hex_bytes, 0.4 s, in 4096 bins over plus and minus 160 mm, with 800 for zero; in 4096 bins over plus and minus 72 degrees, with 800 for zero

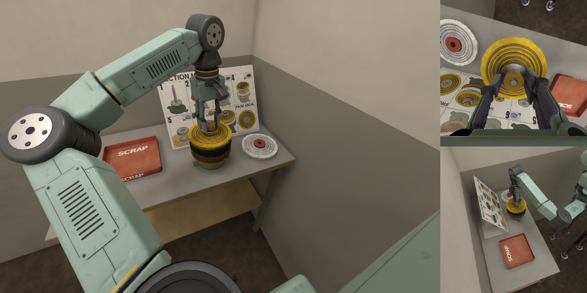R -35 311 451, 0 100 0, -82 0 -57, 44. Camera 1315, 0 68 73, 100 0 0

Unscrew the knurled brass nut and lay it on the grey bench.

8058028017FA7FFD3DA2A
